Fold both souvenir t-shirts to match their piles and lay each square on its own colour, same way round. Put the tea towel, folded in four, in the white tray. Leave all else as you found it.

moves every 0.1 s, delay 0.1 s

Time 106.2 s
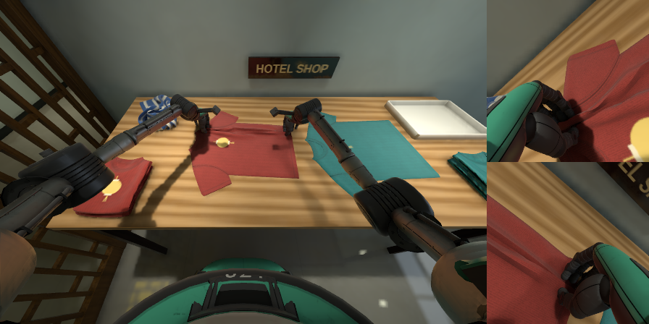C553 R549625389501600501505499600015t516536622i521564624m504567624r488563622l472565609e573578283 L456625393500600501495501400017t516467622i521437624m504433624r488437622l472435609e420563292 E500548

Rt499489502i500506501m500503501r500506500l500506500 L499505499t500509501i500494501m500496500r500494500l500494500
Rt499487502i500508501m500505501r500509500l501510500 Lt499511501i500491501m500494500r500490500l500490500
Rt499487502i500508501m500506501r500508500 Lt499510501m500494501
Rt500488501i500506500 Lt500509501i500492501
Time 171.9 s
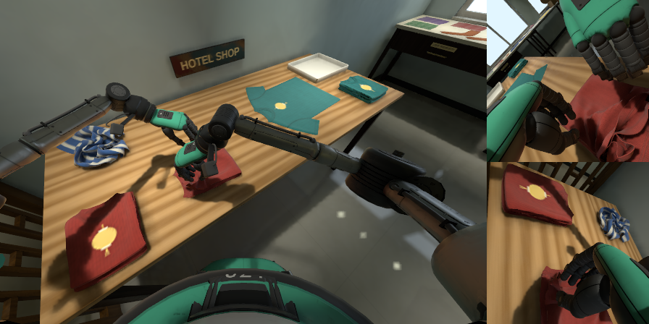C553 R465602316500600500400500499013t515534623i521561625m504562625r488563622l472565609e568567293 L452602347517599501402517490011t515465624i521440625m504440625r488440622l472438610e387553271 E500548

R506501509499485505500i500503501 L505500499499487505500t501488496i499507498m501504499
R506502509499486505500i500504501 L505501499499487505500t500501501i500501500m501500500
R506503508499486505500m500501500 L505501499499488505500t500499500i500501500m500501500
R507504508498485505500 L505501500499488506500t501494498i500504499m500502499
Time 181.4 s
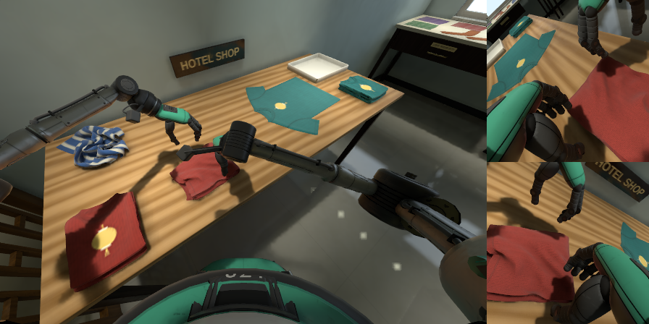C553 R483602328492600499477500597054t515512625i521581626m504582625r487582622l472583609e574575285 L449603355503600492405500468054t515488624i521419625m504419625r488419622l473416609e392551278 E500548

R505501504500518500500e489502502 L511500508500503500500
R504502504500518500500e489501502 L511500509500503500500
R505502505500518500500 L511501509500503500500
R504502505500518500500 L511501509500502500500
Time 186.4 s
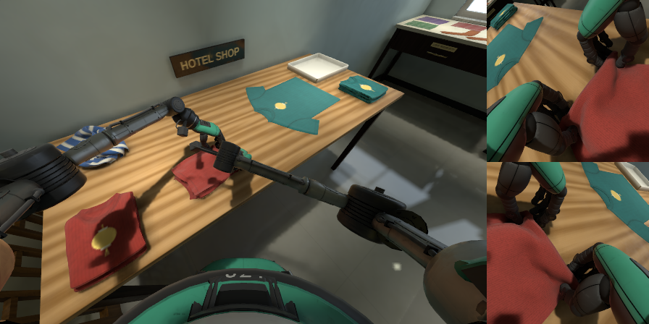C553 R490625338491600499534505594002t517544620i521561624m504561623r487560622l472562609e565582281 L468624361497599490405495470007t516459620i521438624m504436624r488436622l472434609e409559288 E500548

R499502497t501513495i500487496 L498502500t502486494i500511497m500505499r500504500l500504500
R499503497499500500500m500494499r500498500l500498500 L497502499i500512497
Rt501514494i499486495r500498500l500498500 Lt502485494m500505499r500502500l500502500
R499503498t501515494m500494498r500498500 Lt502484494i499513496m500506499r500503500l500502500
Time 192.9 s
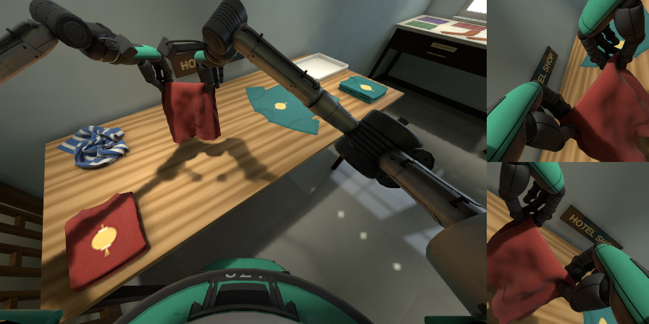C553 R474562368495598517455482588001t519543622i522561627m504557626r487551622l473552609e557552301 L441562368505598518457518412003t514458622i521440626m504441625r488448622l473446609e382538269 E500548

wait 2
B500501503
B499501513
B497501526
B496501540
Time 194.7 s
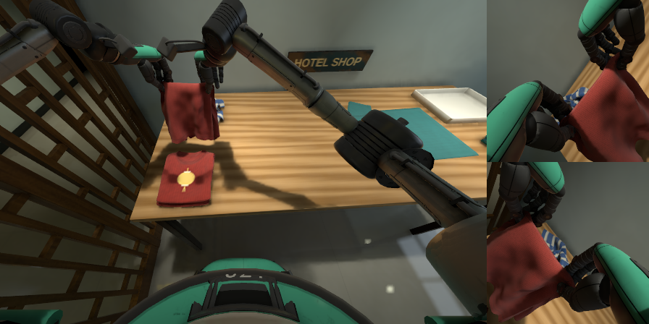C553 R474562368495598517455482588001t520543622i522561627m504556626r487550622l473552609e556552301 L441562368505598518457518412003t513458623i521440626m504441625r488448622l473446609e382538268 E500548

B499501513
hold
hold
hold
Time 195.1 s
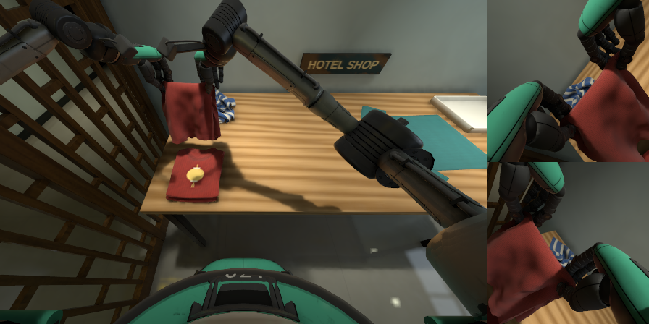C553 R474562368495598517455482588000t520543622i522561627m504556626r487550622l473552609e557552301 L441562368505598518457518412003t513459623i521441626m504441626r488448622l473446609e382538269 E500548

hold
hold
hold
hold
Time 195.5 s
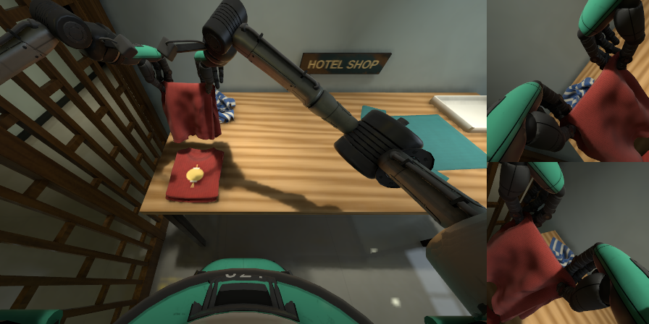C553 R474562368495598517455482588000t520543622i522561627m504556626r487550622l473552609e557552301 L441562368505598518457518412003t513459623i521441626m504441626r488448622l473446609e382538269 E500548

hold
hold
hold
hold
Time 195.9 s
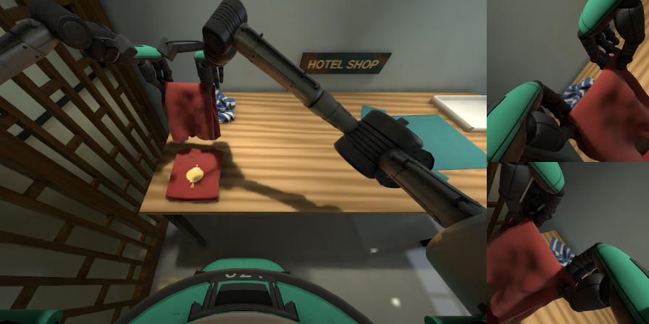C553 R474562368495598517455482588000t520543622i522561627m504556626r487550622l473552609e557552301 L441562368505598518457518412003t513459623i521441626m504441626r488448622l473446609e382538269 E500548

R500500504502500500500 L500500504502500500500
R500502510504500500500 L500502510504500500500
R500505515507500500500 L500505516507500500500
R499508519509500500500 L499507519509500500500
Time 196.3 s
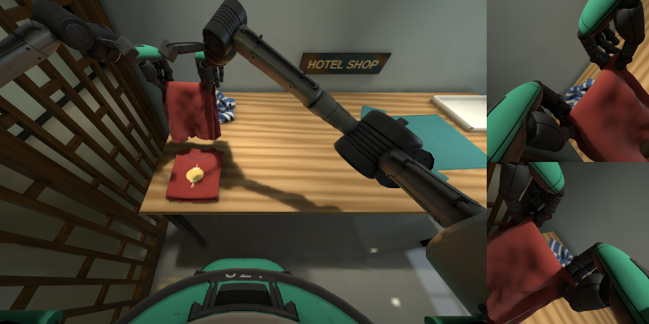C553 R474562371495598521455479587000t520543622i522561627m504556626r487550622l473552609e557552301 L441562371505598521457522412003t513459623i521441626m504441626r488448622l473446609e383539270 E500548

R499511520510500500500 L499510520510500500500
R499513517511500501500 L499513518511500500500
R500517511510500501500 L499518511511500500500
R500521504509500500500 L499522504510500500500r500501499
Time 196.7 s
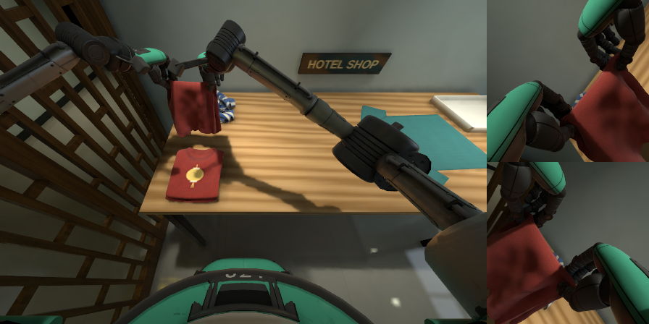C553 R474567379495593535455466583000t520543622i522561627m504556626r487550622l473552609e558556299 L441567379505593535456534417003t513458622i521441626m504441626r488448622l473446609e383543270 E500548

R499523498508500500500 L499523498508500500500
R499524494506500500500 L499522494506500500500
R500520489504500501500 L499520489
R500515484 L500516484502500500500
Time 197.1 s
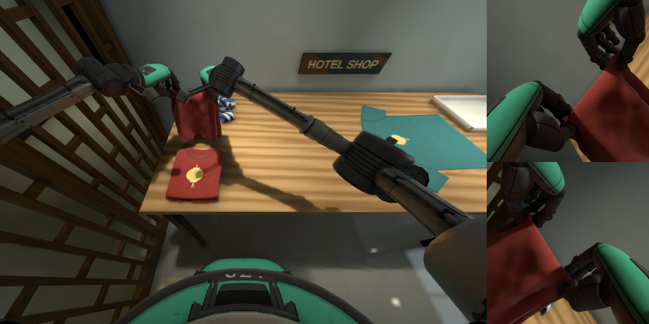C553 R474577378495589544455458579000t520544622i522561627m504556626r487550622l473552609e560563296 L440577378505589545456542421003t513458622i521441626m504441626r487448621l473446609e381546265 E500548

R501509480501501500500e509508495 L501510479
R501505477 L500505476
R500504475 L500504476
R500505476 L500504476i499519493
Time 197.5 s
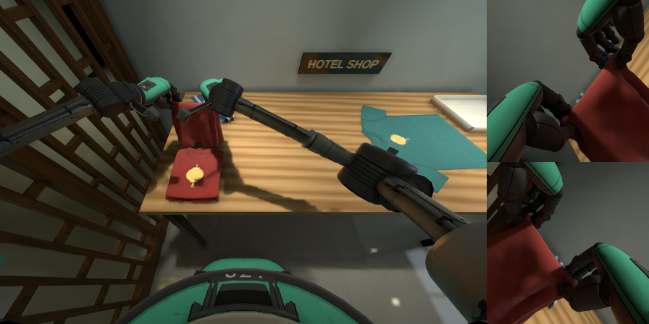C553 R474581370495589546456457579000t520544622i522562627m504556626r487550622l473552609e564567293 L440581369505589546456544421003t513458622i521440626m504441626r487448621l473446609e378545258 E500548

R500506476 L500506476
R500507477 L500508477t505477490l500501500
R501509478 L500510477r500501500
R501511478 L500511478500500500500
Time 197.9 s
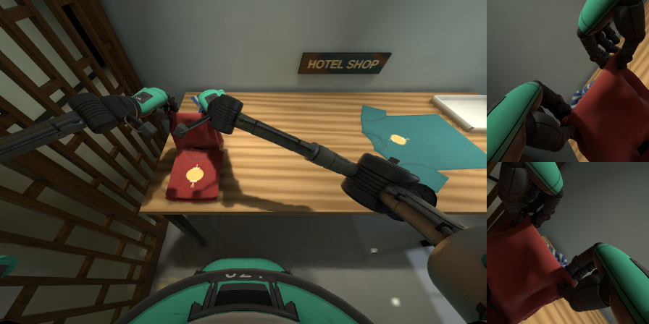C553 R474584360495589546456457579000t520544622i522562627m504556626r487550622l473552609e566571290 L440584360505589546456544421003t513458623i520441627m504441626r487448621l473447609e375543251 E500548

R500511478501500500500 L500512479
R500512479e506507493 L500512479501500500500t505477489m500511495
R500513479 L500513479
R500512479501500500500 L500513479
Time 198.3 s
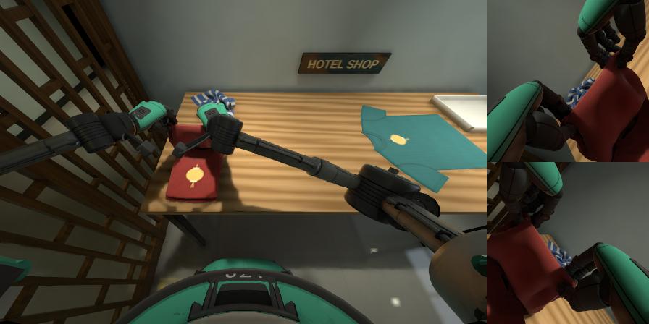C553 R474589350495588547456456578000t520544622i522562627m504556626r487550622l473552609e569574287 L440589350505588547456545422003t513458623i520440627m504441626r487449622l473447609e373540245 E500548

R500513479 L500513479500500500500
R500513480 L500513479
R500513479 L500514479i500520492
R501513480 L500514480501500500500
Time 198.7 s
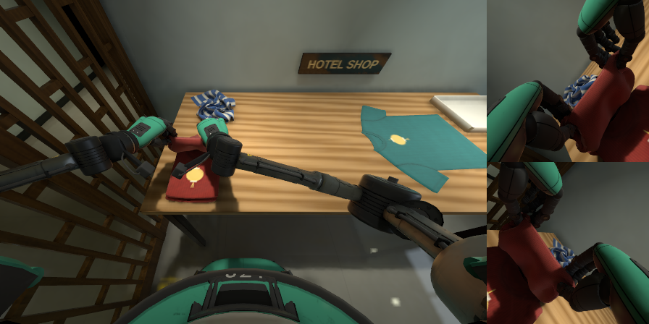C553 R474595342495588547456456578000t520544622i522562627m504556626r487550622l473552609e570579283 L440594342505588548457545422003t512458623i520440627m503441626r487449622l473447609e371537240 E500548

R500514480501500500500 L500514480
R500514480e504506492 L500515480i497519492r500501500
R500514479 L500515480
R500514480 L500514480
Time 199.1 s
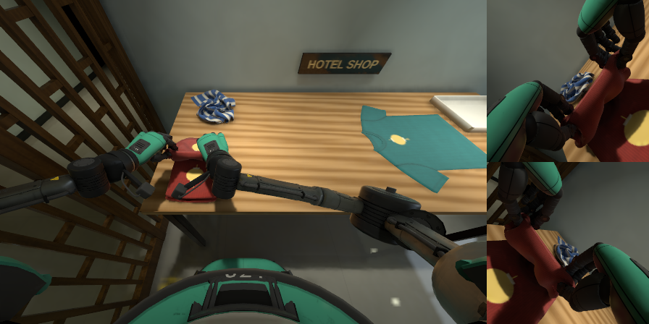C553 R474601333495587548456454577000t520544622i522562627m504556626r487550622l473552609e572582279 L440601333505587549457546422003t514458623i523441627m503441626r487449622l473447609e371534237 E500548

R500514479501500499500 L500514479501500500500
R500513480 L500515479t505476489
R500514480501500500500 L500514480
R500513479 L500513480501500501500
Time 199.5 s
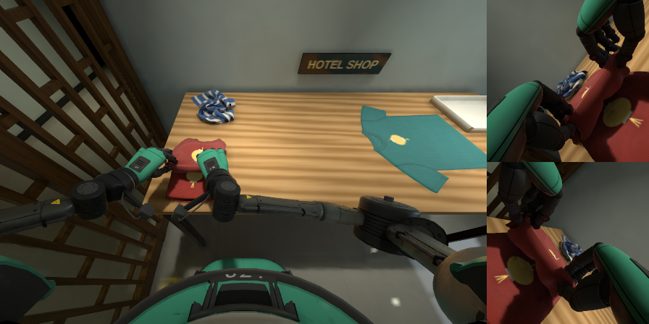C553 R474607325495587549456454577000t520544622i522562627m504556626r487550622l473552609e572586275 L440607324505587550457547423002t514458623i523441627m503441626r487449622l473447609e371532236 E500548

R500511479501500500500e503506492 L500512479
R500510479e502505493 L500511478
R501508482e502504494 L500508482
R500505487 L500505487
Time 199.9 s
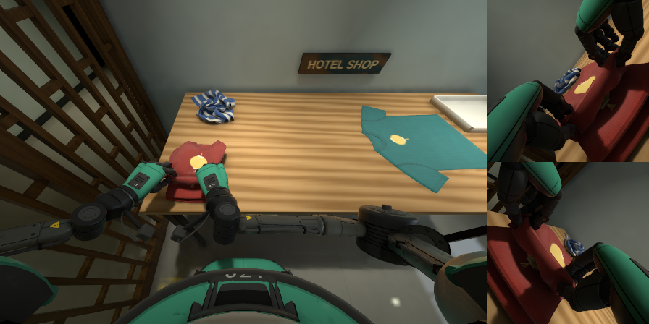C553 R474612316495586550456453576000t520544622i522562627m504556626r487550622l473552609e573588271 L440611316505586550456547423003t514458623i523441627m503441626r487449622l473447609e371531234 E500548

R500503493 L500503493
hold
hold
hold
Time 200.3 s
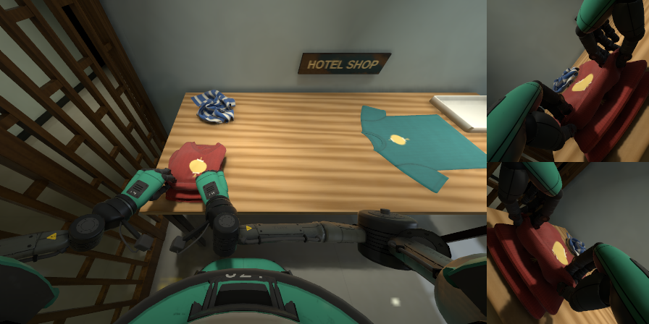C553 R474613313495586550456453577000t520544622i522562627m504556626r487550622l473552609e573588270 L440612313505586550457547423003t514458623i523440627m503441626r487450622l473447609e371530234 E500548

R500499499500499500500 L500500498
R500499499501498500500 L500501497501499500500
R501500498501497500500 L500501495501498500500
R501501498502497500500 L501500494501497500500
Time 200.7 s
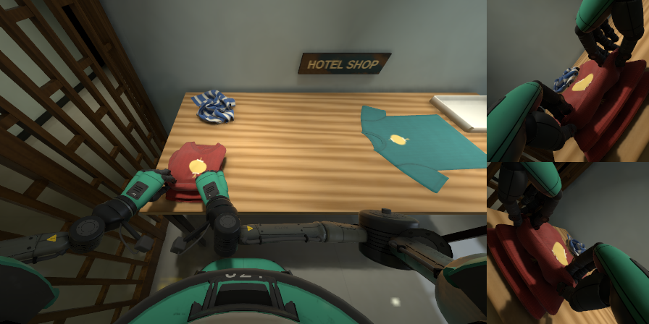C553 R474613313494586551454453575000t520544622i522562627m504556626r487550622l473552609e574588270 L440612312504586551458548423003t514458623i523440627m503441626r487450622l473447609e371530234 E500548

R501500497502497500500 L501500493501497500500
R501500497502497500500 L501501493502497500500
R501500497502497500500 L501501493502497500500
R500500497501497500500 L501501494502497500500
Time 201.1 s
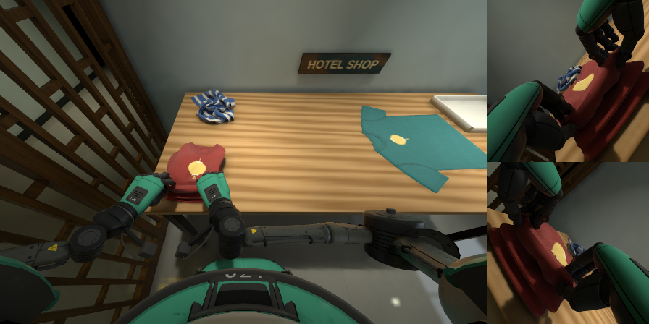C553 R474613312492584553451450572000t520544622i522562627m504556626r487550622l473552609e576587270 L441612310502584554461550423003t514458623i523440627m503441626r487450622l473447609e371531234 E500548

R500500498501497500500 L501501495501497500500
R500500499501498501500 L500500496
R500500499 L500500497
hold
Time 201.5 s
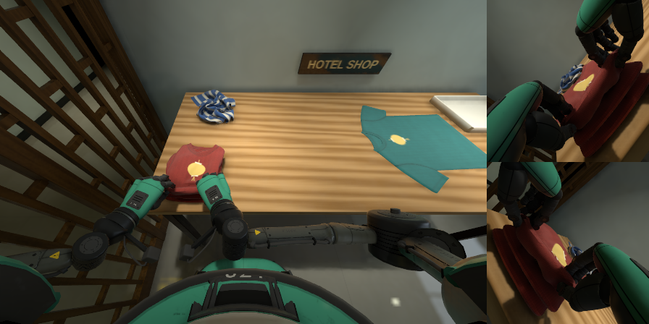C553 R474613311490584554449449570000t520544622i522562627m504556626r487550622l473552609e577587270 L441612308500584555464551422003t514458623i523440627m503441626r487450622l473447609e371532234 E500548

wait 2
Rt498519491i498480492m500493496r500501500l499501500 Lt504479490i497518493m501509496r500499500
Rt497508497i499487496m500497498r500505500l499504500 Lt503490496i498511496m501505498r500495500l499496500
Rt495494501i500496498m500502499r500507500l500505500 Lt502503500i499503498m501500499r500492500l500494500
Rt495490502i501498499m501504500r500507499l500509500 Lt502508501i500500498m500498499r500492500l500491500
Rt495490502i500499498m501504500r500507500 Lt501508501r500494500l500493500
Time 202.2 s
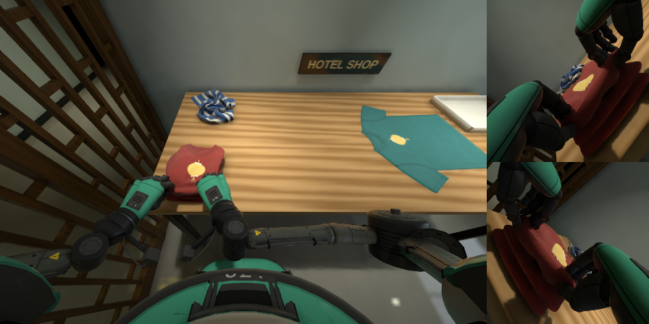C553 R474613311490584554449449570004t518540623i521561626m504557625r487555622l472557609e577587270 L441613308500584555463551422006t514462623i521440626m504441626r487444622l472443609e371532234 E500548

Rt497492501i500500499l500505500 Lt501506501i500500499
Rt499494500i500504499m500504500r500506500l500505500 Lt501508501i500496500m500496500r500494500l500494500
Rt500496500i500504500m500504500r500505500l500505500 Lt500504500i500495500
Rt501498500 Lt500502500r500497500
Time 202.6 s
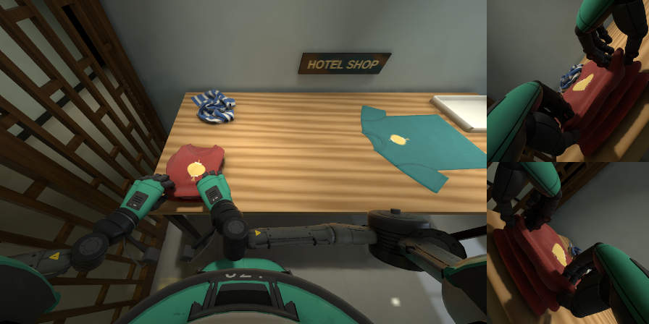C553 R474613311490584554449449570016t514531624i521562625m504562625r487562621l472565609e577587270 L441613308500584554463551422018t516471625i521437625m504438625r487437622l472435609e371532234 E500548

Li500499500
Rt501495500i500504500m500504500r500504500l500504500 Lt500503500i500497500m500496500r500496500l500497500
Rt501494500 Ll500497500
Rt501494500 Lr500497500
Rt501494500
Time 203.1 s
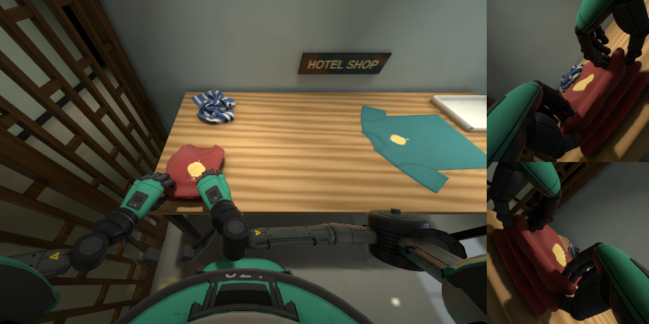C553 R474613311490584554449449570025t515527624i521567625m504568625r487568621l472570609e577587270 L441613308500584554463551422027t515474624i521432625m504432625r487432622l472430609e371532234 E500548

Rt500492500i500504500m500503500r500503500l500503500 Lt500503500i500497500m500497500r500497500l500496500
Rt500492500
Rt500492501
hold
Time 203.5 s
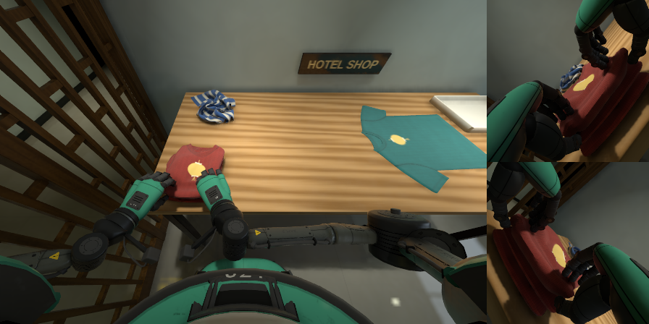C553 R474613311490584554449449570036t515520624i521571625m504570625r487571621l472573609e577587270 L441613308500584554463551422032t515477624i521430625m504430625r487429622l472427609e371532234 E500548

Rt500500501m500501500r500501500l500501500 Lt500501500i500498500m500498500r500499500l500499500
Rt500503500 Lt500501500
Rt500504500r500501500
Lt500501500
Rt500503500
Rt500503500
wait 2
B499500500
B490499500
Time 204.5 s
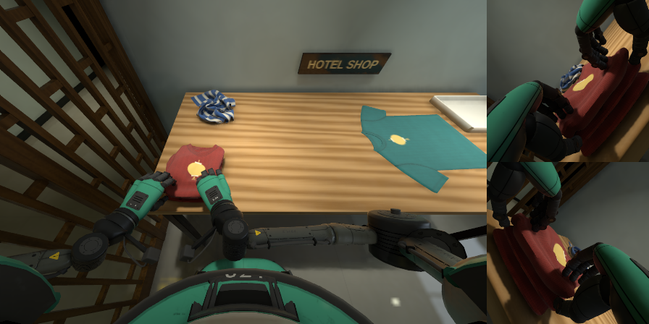C553 R474613311490584554449449570034t515522625i521571625m504571625r487572622l472574609e577587270 L441613308500584554463551422035t515478624i521428625m504428625r487428622l472426609e371532234 E500548

B476498500
L500498497501500500500 B465497500
Rt500499500 B464496500
B473497500
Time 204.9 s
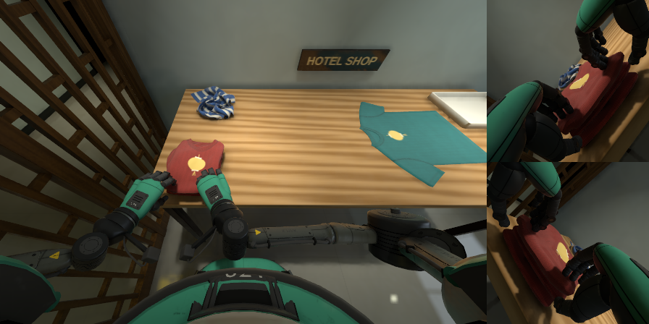C553 R474613311490584554449449570033t515523625i521571625m504571625r487572622l472574609e578587268 L441613308501584555463551422036t515478624i521428625m504428625r487428622l472426609e371532232 E500548

hold
Rt500499500
hold
hold
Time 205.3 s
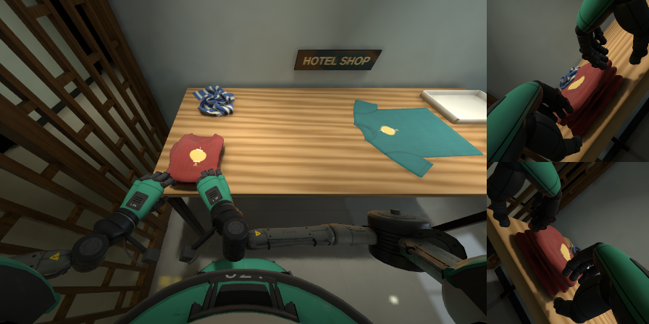C553 R474613311490584553449449570034t515522625i521571625m504571625r487572622l472574609e577587269 L441613308500584555464551422036t515478624i521428625m504428625r487428622l472426609e371532233 E500548

hold
hold
hold
hold
